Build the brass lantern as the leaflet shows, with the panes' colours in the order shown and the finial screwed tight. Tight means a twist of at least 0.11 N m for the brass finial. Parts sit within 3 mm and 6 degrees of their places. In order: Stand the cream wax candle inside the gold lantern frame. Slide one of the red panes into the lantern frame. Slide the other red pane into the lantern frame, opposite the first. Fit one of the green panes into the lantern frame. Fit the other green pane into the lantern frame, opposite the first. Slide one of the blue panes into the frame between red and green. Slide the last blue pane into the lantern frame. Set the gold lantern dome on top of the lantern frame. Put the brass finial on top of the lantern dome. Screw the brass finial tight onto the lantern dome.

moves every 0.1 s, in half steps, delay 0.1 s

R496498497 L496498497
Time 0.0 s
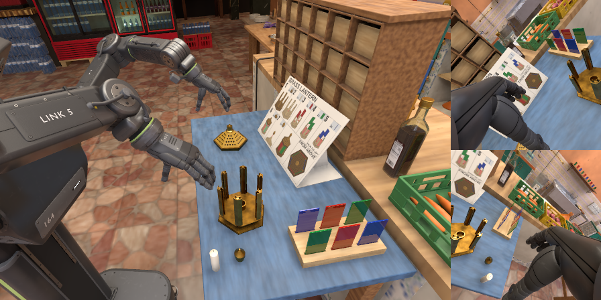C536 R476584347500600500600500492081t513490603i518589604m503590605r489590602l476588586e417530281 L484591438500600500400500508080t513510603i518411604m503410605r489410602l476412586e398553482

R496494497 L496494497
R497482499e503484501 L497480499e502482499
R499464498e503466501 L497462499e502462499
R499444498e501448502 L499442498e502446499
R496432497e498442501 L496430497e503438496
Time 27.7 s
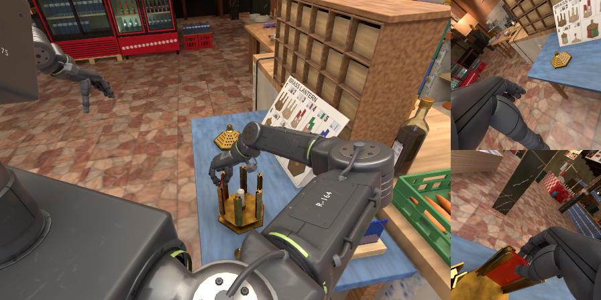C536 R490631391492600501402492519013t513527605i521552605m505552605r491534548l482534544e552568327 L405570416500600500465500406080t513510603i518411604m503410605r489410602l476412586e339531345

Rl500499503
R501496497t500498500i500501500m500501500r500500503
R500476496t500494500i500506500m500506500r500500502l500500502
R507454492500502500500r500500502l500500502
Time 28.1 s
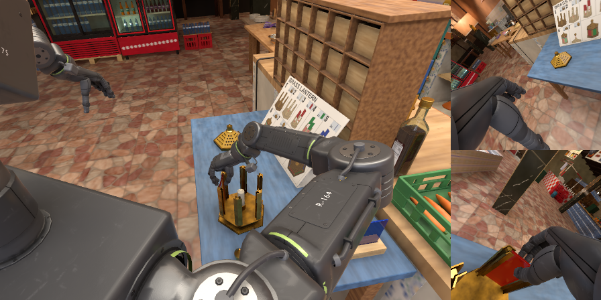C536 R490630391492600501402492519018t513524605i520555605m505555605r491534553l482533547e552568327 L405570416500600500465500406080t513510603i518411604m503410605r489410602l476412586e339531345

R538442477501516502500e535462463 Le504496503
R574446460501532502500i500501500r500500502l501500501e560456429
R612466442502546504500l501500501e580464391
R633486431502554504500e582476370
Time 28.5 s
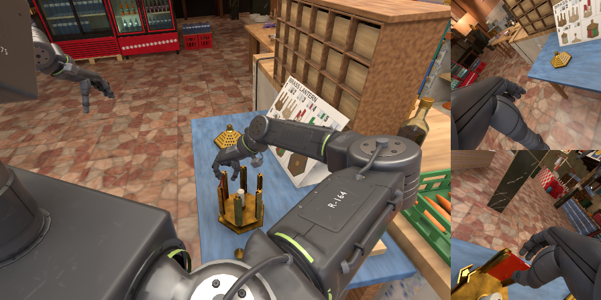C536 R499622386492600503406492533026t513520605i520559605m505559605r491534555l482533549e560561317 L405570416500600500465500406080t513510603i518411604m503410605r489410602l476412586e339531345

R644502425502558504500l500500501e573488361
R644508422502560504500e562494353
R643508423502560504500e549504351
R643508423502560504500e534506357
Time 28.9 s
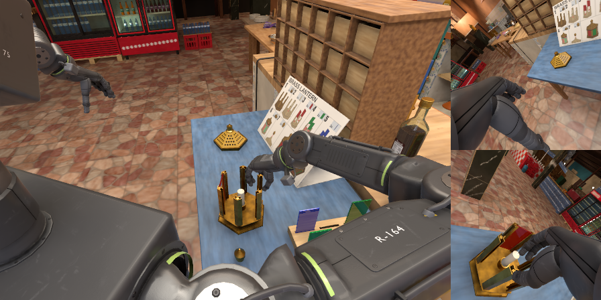C536 R522622375492599508422489562026t513520605i520559605m505559605r491534555l482533550e572559293 L405570416500600500465500406080t513510603i518411604m503410605r489410602l476412586e339531345

R643510423502560504500
R645510424501560502500
R645510424501560502500
R645508424503560501500
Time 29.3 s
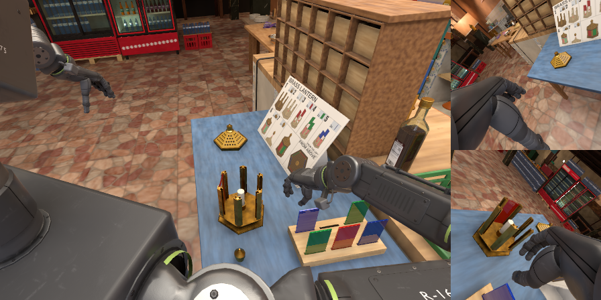C536 R546624363493599512447486584026t513520605i520559605m505559605r491534555l482533550e575562269 L405570416500600500465500406080t513510603i518411604m503410605r489410602l476412586e339531345

R642510426503560501500
R633512431503558501500
R603522447502544499500
R569532463502528499500
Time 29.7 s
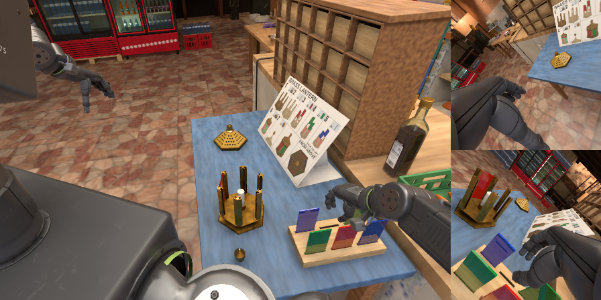C536 R568626352496599515477484596026t513520605i520559605m505559605r491534555l482533550e572566253 L406570415500600500465500406080t513510603i518411604m503410605r489410602l476412586e339531345

R535528481499514498500
R514516492
hold
hold
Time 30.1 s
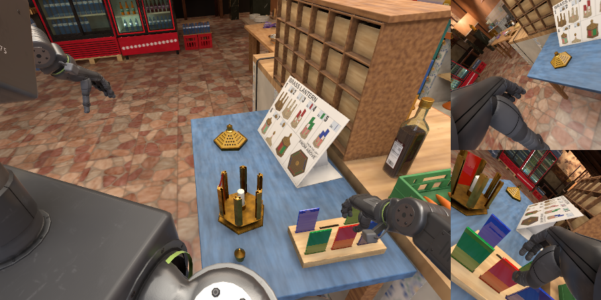C536 R573630350497599515483484597026t513520605i520559605m505559605r491534555l482533550e572566251 L406570416500600500465500406080t513510603i518411604m503410605r489410602l476412586e339531345

hold
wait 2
R498500501
R496500502
hold
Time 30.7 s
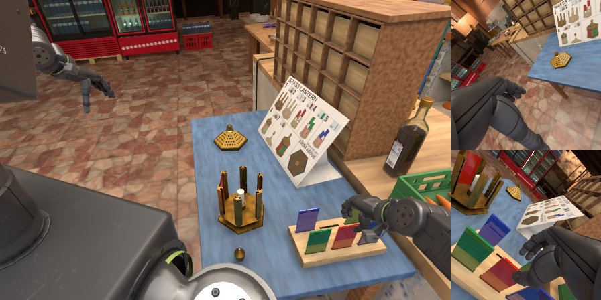C536 R572630350497599515483485597026t513520605i520559605m505559605r491534555l482533550e572566251 L406570416500600500465500406080t513510603i518411604m503410605r489410602l476412586e339531345

R497498499
hold
hold
R500512500t500502499i500498500m500498500
R500528500t500507498i500497499
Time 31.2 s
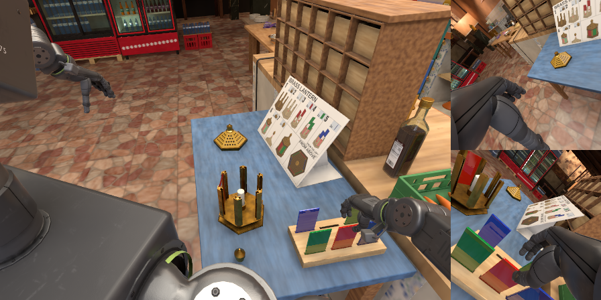C536 R572630350497599515483485597026t513520605i520558605m505559605r491534555l482533550e572566252 L406570416500600500465500406080t513510603i518411604m503410605r489410602l476412586e339531345

R502540499502500499500t500503500i500498500
R502540499t500501500
R501528497t500504499i500497499m500498499r500500499l501500499
Rt500499500i500499500m501500500r501500500l501500500
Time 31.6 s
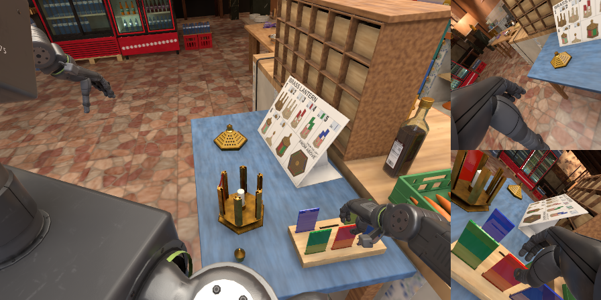C536 R573636351498599516483484597020t513524604i520556605m505557605r491534555l482533550e573566254 L406570416500600500465500406080t513510603i518411604m503410605r489410602l476412586e339531345

Rt500504499i500498499m500498499r500500499
Rt501507498i499497499m500496499r500500498l500500498
Rt500498500i500501500m500501500r500500501l500500501
Rt500501500i500500501m500500501r500500501l500500501
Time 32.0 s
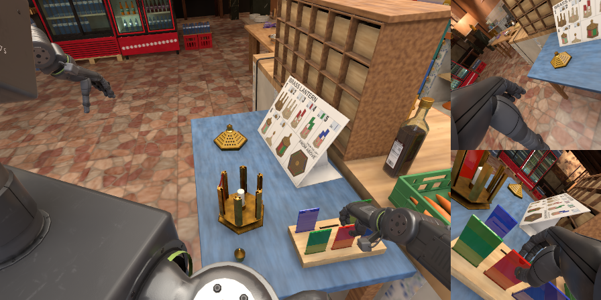C536 R573637350498599516483484597011t513530603i520553604m505554604r492534554l482533549e573566254 L405570416500600500465500406080t513510603i518411604m503410605r489410602l476412586e339531345

Rt499499502i500499501m500497501
R500500500i500497501m500496501
Rt500502501i500496500m500495500
Rt500504500i500495500m500495500
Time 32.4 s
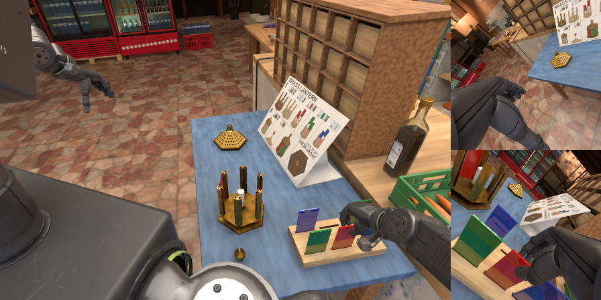C536 R573637351498599516483484597012t512528604i520552606m505552605r492534555l482533550e573566254 L406570416500600500465500406080t513510603i518411604m503410605r489410602l476412586e339531345

R499500498t500505500i500494500m500495500
Rt500505500i500495500m500495500
Rt500504500i500494500m500495500
Rt500502499i500498499m500499499
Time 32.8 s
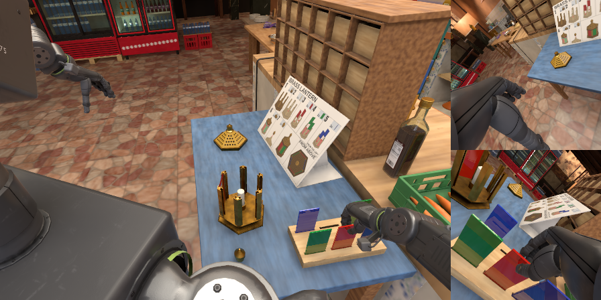C536 R573637351498599516483484597002t513532605i520546606m505546606r492534555l482533550e573566254 L406570416500600500465500406080t513510603i518411604m503410605r489410602l476412586e339531345

R499488498t501506497i499496498m500498498r500500499l500500499
R499466498t501511496i498495497m500496498r500500498l500500498
R499432498t502515495i499496498m500495498r500500497
R497394499i499497498m500497498l501500498
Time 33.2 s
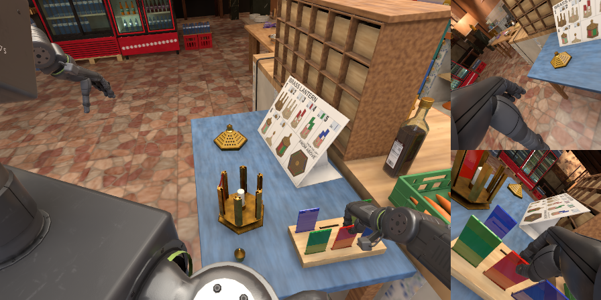C536 R573634351498599516483484597000t512531605i519544606m505544605r492534554l482533549e572566253 L406570416500600500465500406080t513510603i518411604m503410605r489410602l476412586e339531345

R496366500500498500500t502514495i500497497r500500498l501500498
R488352504500494500500i500498498m499496498r500500498
R472358515500482500500
R444374535500464500500t502511496i498495498r500500498l500500498
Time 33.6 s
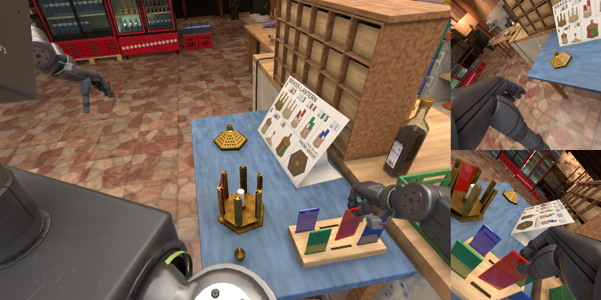C536 R572614351498599516481484597000t512533604i520545605m506546605r492533551l483533547e571565249 L405570415500600500465500406080t513510603i518411604m503410605r489410602l476412586e339531345

R414404555498442501500
R391436572498426501500m500494497r500500498l500500498
R378462581500418500500e516458630
R371476585501414502500
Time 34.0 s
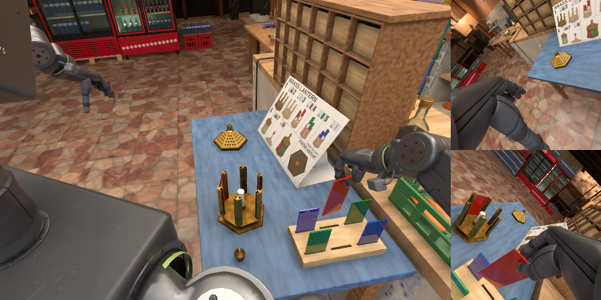C536 R559599360493599513452485586000t513533604i519546606m506546605r492533549l482533544e574560264 L406570416500600500465500406080t513510603i518411604m503410605r489410602l476412586e340531345

R371480585501412502500r500501499l500501499
R371482585501412502500
R371484585501414502500e463480676
R372484583501416502500e446484674
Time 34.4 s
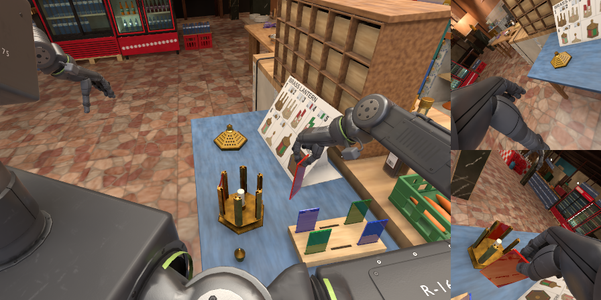C536 R538596374487599508416485553000t513533604i519546606m506546605r492534548l482534543e572555290 L406570416500600500465500406080t513510603i518411604m503410605r489410602l476412586e339531345

R390494570501428502500r499501499l500501499
R420510550503448501500
R453518527502470499500
R480514509
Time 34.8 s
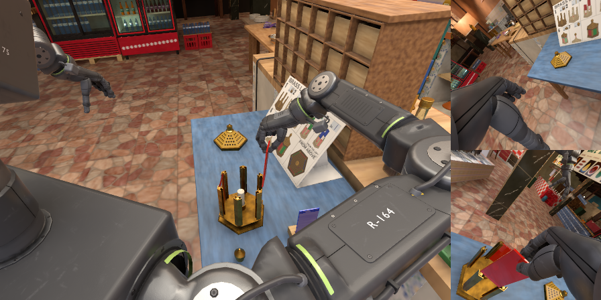C536 R520596385484599502403484517000t513533604i519546606m506546605r491535547l482535543e564555311 L405570416500600500465500406080t513510603i518411604m503410605r489410602l476412586e339531345

R493506499
hold
hold
hold
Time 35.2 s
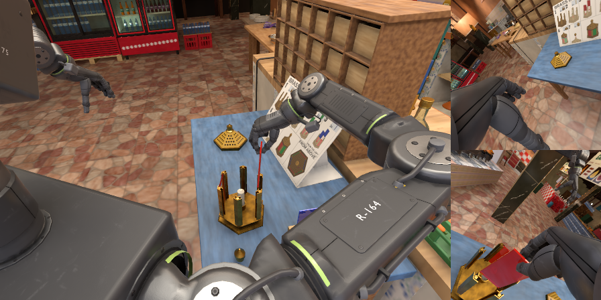C536 R519597386485599502402485514000t513533604i519546606m506546605r491535547l482535543e563555312 L405570416500600500465500406080t513510603i518411604m503410605r489410602l476412586e339531345

hold
R501498497
hold
hold
hold
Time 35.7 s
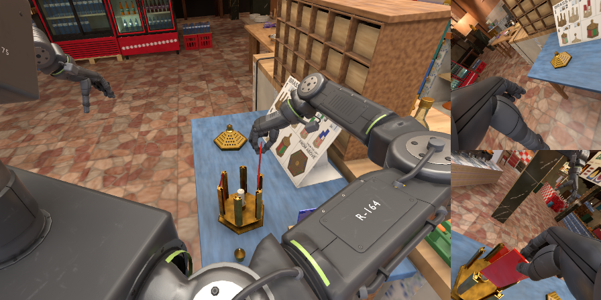C536 R519597386485599502402485514000t513533604i519546606m506546605r491535547l482535543e563555312 L405570416500600500465500406080t513510603i518411604m503410605r489410602l476412586e339531345

hold
R503498496
R502498495
hold
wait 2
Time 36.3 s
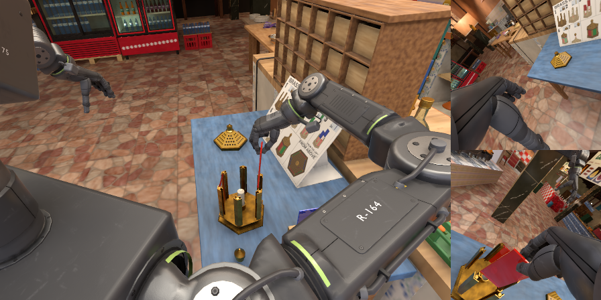C536 R519597386485599502402485514000t513533604i519546606m506546605r491535547l482535543e563555312 L405570416500600500465500406080t513510603i518411604m503410605r489410602l476412586e339531345

hold
R499500498502498499500
R499502498506498494500
R500504500510498493500
R502504499510498493500
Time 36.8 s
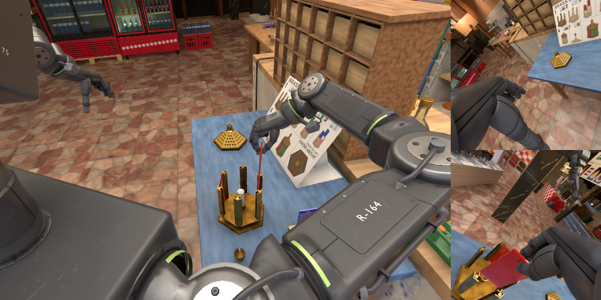C536 R519597386486599504402486513000t513533604i519546606m506546605r491535547l482535543e564555311 L405570416500600500465500406080t513510603i518411604m503410605r489410602l476412586e339531345

R502506499508498494500
R501510497
R501512497
R501514497
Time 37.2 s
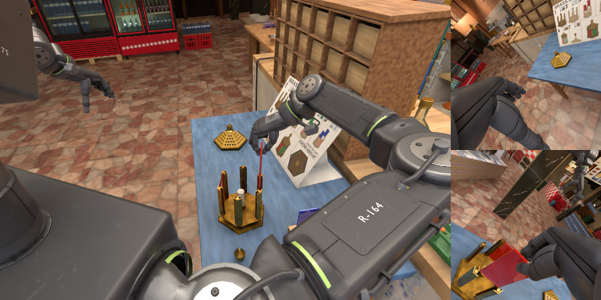C536 R519599386490599508401489511000t513533604i519546606m506546605r491535547l482535543e564556311 L405570416500600500465500406080t513510603i518411604m503410605r489410602l476412586e339531345

R501514497
R501514497
R501512497t501510497m499494497r500501500
R501512497
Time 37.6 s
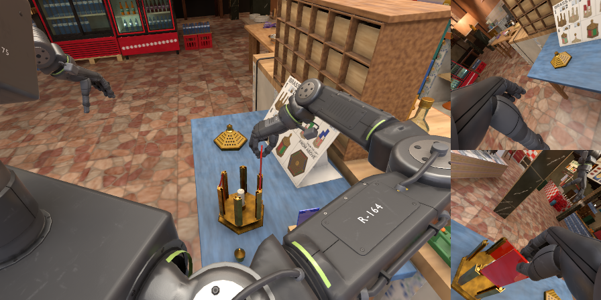C536 R519601386490599508401489511000t513533604i519546606m506546605r491535547l482535543e564557311 L405570416500600500465500406080t513510603i518411604m503410605r489410602l476412586e339531345

R501510497
hold
hold
hold
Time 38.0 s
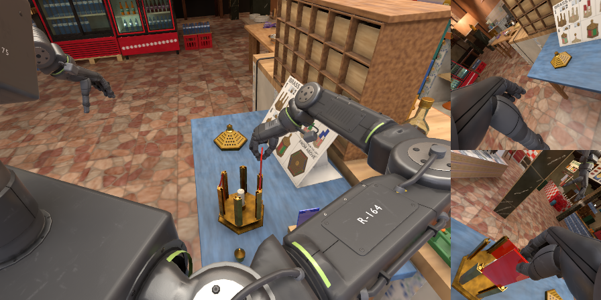C536 R519603386490599508401489511000t513533605i519546606m506545605r491536547l482535543e564558311 L405570416500600500465500406080t513510603i518411604m503410605r489410602l476412586e339531345

hold
R498512496501500497500
R498528496
R498552496e498518505
R498570496e498526505
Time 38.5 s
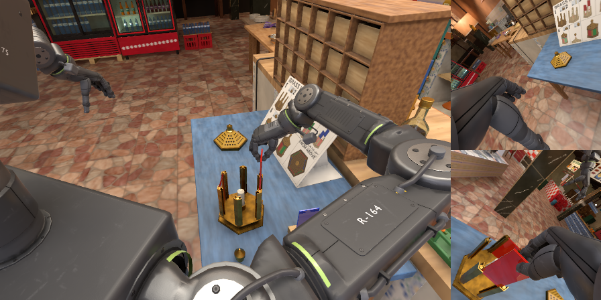C536 R519606386491599508401490511000t513533605i519546606m506545605r491536547l482535543e564559311 L405570416500600500465500406080t513510603i518411604m503410605r489410602l476412586e339531345

R498586496502500499500e496534509
R500594496e496538509
R501592497
R501578497
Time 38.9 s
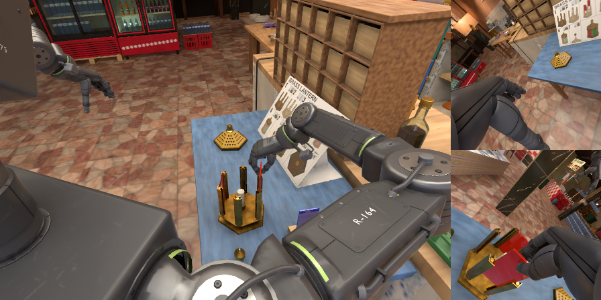C536 R519620386491599508401490511000t513533605i519546606m506545605r491536547l482535543e563565312 L405570416500600500465500406080t513510603i518411604m503410605r489410602l476412586e339531345

R500560496
R500542496
R501524497
hold
